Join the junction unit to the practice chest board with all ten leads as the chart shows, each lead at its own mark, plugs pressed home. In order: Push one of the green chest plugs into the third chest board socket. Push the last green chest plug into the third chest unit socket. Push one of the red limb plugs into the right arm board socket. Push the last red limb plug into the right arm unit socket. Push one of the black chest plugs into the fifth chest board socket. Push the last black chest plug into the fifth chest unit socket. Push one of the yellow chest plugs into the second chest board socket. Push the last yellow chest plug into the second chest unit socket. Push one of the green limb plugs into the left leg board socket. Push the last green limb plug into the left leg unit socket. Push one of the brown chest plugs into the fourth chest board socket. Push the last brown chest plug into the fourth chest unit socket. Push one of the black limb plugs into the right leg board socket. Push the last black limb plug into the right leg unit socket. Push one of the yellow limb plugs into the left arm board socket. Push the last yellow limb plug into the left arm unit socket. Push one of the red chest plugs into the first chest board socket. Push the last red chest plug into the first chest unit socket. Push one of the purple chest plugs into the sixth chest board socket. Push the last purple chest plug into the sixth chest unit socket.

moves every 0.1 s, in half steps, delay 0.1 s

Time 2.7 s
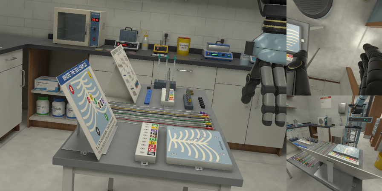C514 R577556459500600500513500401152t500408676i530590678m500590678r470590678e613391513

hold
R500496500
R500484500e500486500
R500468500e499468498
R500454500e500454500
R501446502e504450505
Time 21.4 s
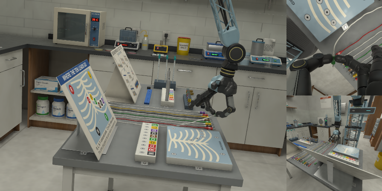C514 R588607617487599504426488566003t500484658i530608669m500511660r470611668e559429604

R507394537477496519500i500497502m500481488r500496502e565406554
R506394535475496520500i500497502r500495503e562412544
R507396530472496523500t500513492m500480487e563424543
R504396526468496528500i500498501m500479487r500496502e552442537
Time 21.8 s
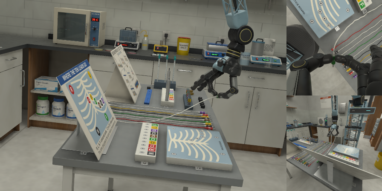C514 R589587623475596490426488566003t500485658i530605671m500511660r470606670e571411613

R506404518465496530500e546464543
R493448488460504534500t500514491i500498501m500478485r500497502e539512571
R476500453458512538500i500497501r500498501
R459544421464520536500m500477484r500497501
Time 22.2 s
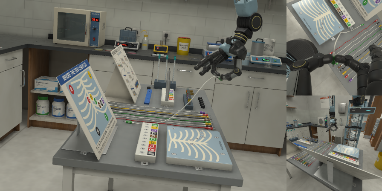C514 R588569625457585470428487568003t500485658i530603672m500511661r470603672e580403622

R449562406474524532500t500515490i500497501m500476483r500497501
R446570396480524527500
R448568399482522526500t500516489i500498501m500475482r500498501
R450566405483522525500e484646532
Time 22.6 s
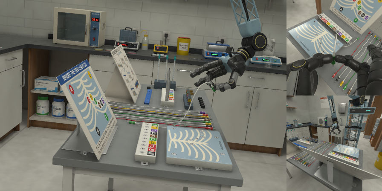C514 R578579608436567463441488580003t500485658i530600674m500511661r470599674e580425637

R452566407486522525500t500517489i500497502m500474481r500497502
R453566405488520524500m500473480e500650527
R454564410489518523500
R461558422491516519500t500517488i500498501r500498501
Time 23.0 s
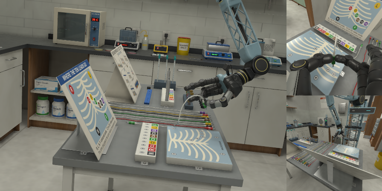C514 R568592589421552467455487588003t500485658i530597675m500511661r470597675e578453642

R467552438495512514500
R476540453497508510500
R485528469498506507500
R493516483
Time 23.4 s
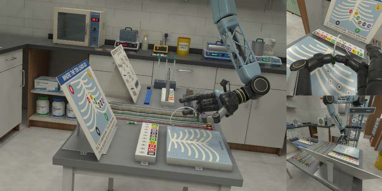C514 R561602576414542472463487592003t500485658i530596676m500511661r470595676e578475641

R497506492
hold
hold
hold
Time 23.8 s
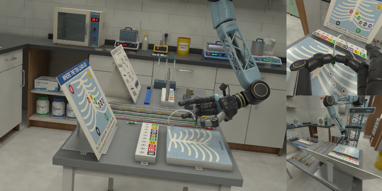C514 R560604574413541473465487593003t500485658i530596676m500511661r470595676e578478641

hold
hold
hold
R503516500
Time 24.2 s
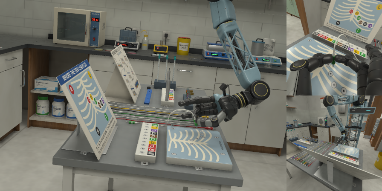C514 R560604574413541473465487593003t500485658i530596676m500511661r470595676e578478641

R504534499
R507544500499498498500
R508542501
R507532502
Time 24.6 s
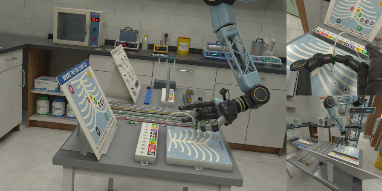C514 R561609574413541472464488593003t500485658i530596676m500511661r470595676e579483640

R503522500
R500514500
R500510500
R501508502
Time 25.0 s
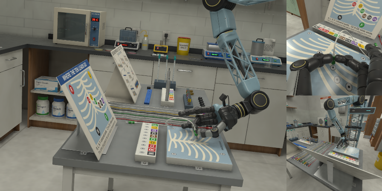C514 R562614574413541471464488592003t500485658i530596676m500511661r470595676e580488640

R502508503
R505506504
R511506505
R515506507
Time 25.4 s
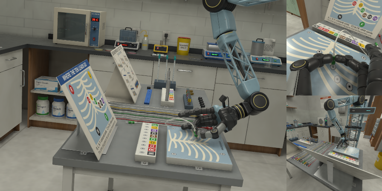C514 R562615574413541471464488592003t500485658i530596676m500511661r470595676e580489640

R516506508
R516504508
R517504510
R519504509
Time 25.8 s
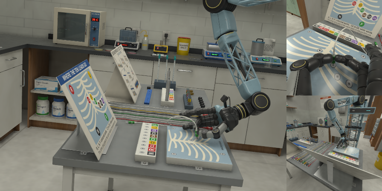C514 R563615575413541471464488592003t500485658i530596676m500511661r470595676e581489641

R518506507
R514506505
hold
hold
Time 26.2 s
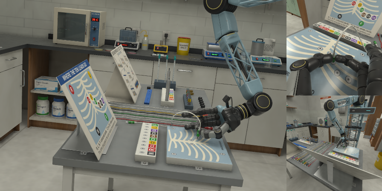C514 R565615576413540471464488592003t500485659i530596676m500511661r470595676e582490641

hold
hold
hold
hold
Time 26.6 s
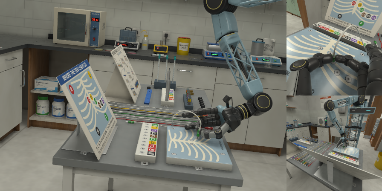C514 R565615576413540471464488592003t500485658i530596676m500511661r470595676e582490641

R500504500
R496504498
R498506497
R500510500
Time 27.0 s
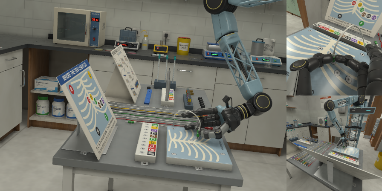C514 R565616575413541471464488592003t500485658i530596676m500511661r470595676e581490641

R501512502
R501512504
R502514506
R501516509
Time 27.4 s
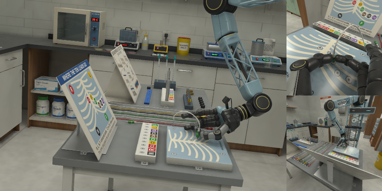C514 R565616575413541472464487592003t500485658i530596676m500511661r470596676e581491641

hold
hold
hold
Rt500513491i500499500m500479486
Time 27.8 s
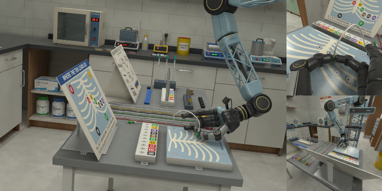C514 R565617576413540472464486592003t500485659i530596676m500511660r470595676e581491641

Rt500505497m500492496
Rt500499500i500501500m500499500
Ri500501500m500501500
hold
Rt500499500m500501500
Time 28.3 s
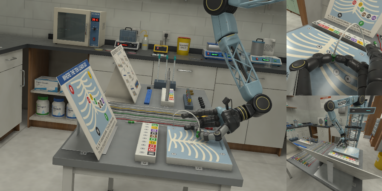C514 R565617576413541473464484592006t500483659i530596676m500512661r470595676e581491641

Rt500497500m500503500
Rt500493499i500509495m500508499r500509496
Rt500495499i500517490m500507499r500516491
Rt500498499i500519489m500504499r500528482
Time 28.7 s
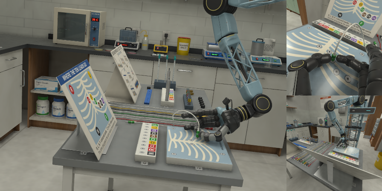C514 R565618576413541473464484592014t500479658i530600674m500517660r470598675e581492640

Rt500501500i500518488m500501500r500525482
Ri500512490r500520484
Rt500501500i500508493r500512489
R500498500r500501499
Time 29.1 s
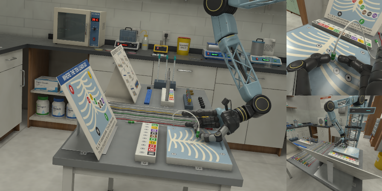C514 R565618577413541472464487592017t500479658i530620661m500519660r470627655e582492641

R500498500500502497500r500497503
R497488500505502486500r500496504
R495478496508504474500
R492470496510504466500
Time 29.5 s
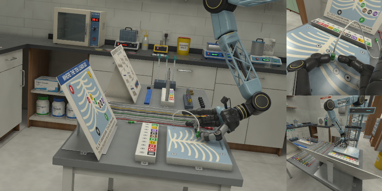C514 R565617577415546473464488593017t500479658i530624657m500519660r470626656e581489641

R495472496510504466500
R496480498505502476500
hold
hold
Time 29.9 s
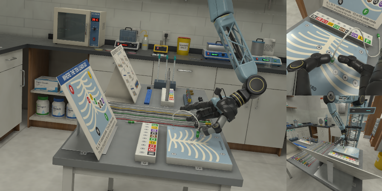C514 R564613576425563478465490593017t500479658i530624657m500519660r470625657e574472637

hold
Rt500502500m500498500
Rt500505500m500495500
hold
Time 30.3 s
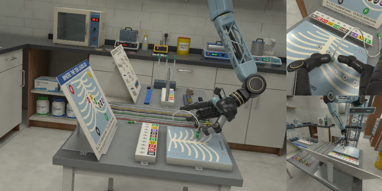C514 R564613576425563478464490593015t500480658i530624657m500518660r470625657e574471637

Rt500504500m500495500
Rt500504500m500495500
Rt500504500m500495500
Rt500504500m500495500
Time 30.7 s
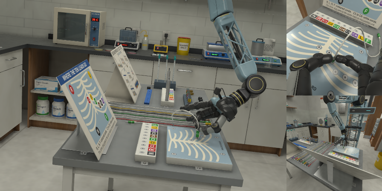C514 R564613576425563478464490593005t500484658i530624657m500512660r470625657e574471637

Rt500502498m500495498r500499501
Rt500510494i500495504m500485491r500496503
Rt500516489i500493506m500476483r500493506
R500502500t500518488i500492506m500474481r500492506
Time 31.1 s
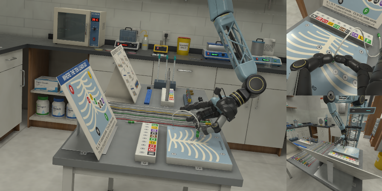C514 R564613576426563478464490593001t500485659i530622659m500509659r470622659e574471637

R500506500t500518488i500492506m500475482r500492506
R501510502502500499500i500492506r500492506
R501514502i500492505r500492505
R498518501i500492505r500492505
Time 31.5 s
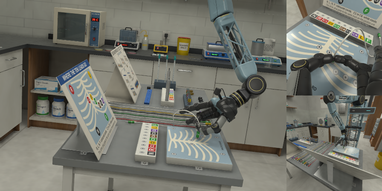C514 R564613576426563478464490593000t500486658i530612667m500509659r470613666e574471637

R498518501i500492505r500492505
R497516502i500492505r500492505
R500514503i500492505r500492505
R502514503i500493504r500492504
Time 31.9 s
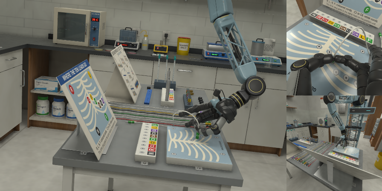C514 R564614576426563478464490593000t500486658i530602673m500509659r470603672e574472636

R505516504
hold
Rr500497501
hold
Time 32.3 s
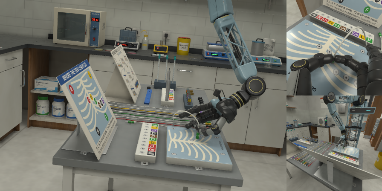C514 R564614576426563478464490593000t500486658i530597676m500509659r470596676e574472637

hold
R505510504t500515490i500502499m500477485r500503499
R505506504t500505495i500513492m500491493r500514493
R504498502t500493500i500517490m500507499r500521487
R505486504t500490500i500521485m500514501r500523484
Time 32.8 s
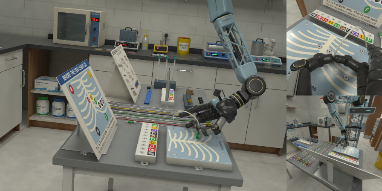C514 R564614576426563478464490593000t500485658i530604672m500509659r470603673e574472637

R508466504t500489500i500516489m500516502r500518487
R511448505t500493500i500511491m500510502r500511492
R520430510502498499500t500497500i500506495m500503501
R524420520502494496500
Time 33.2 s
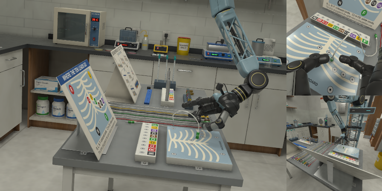C514 R566607577426564479464490593024t500475658i530623658m500523660r470625657e574467638

R508436521506482488500e511384505
R485460521510472480500e513370498
R470474520514466475500e519370491
R468476521516464474500e513372478
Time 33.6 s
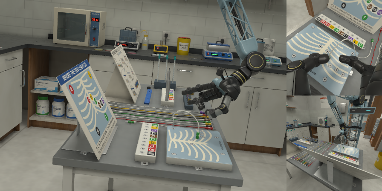C514 R567596581435571473452489587025t500475658i530624657m500523660r470625657e576446639

R464478522520456473500e495372446
R453480524526446471500e483378419
R444484526530440470500e484396417
R448490528528444477500e494428445
